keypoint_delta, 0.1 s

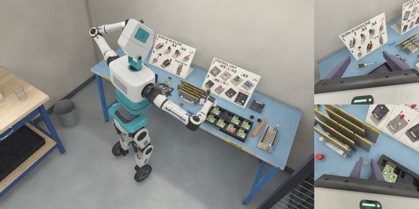R 464 1463 1331, 9 82 57, 99 0 -15, 32. L -38 1137 1764, 55 77 34, 53 0 -85, 128. Base. Camera 1505, 3 74 67, 100 -4 0

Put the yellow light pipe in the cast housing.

R500509500501499500501499500 B500500500
